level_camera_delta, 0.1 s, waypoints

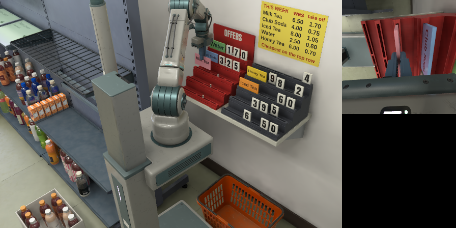R 108 837 1655, 1 100 -1, 74 0 67, 5. Base. Camera 1016, -4 58 81, 100 7 0

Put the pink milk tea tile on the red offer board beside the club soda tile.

R500503500501500499495 B500500500
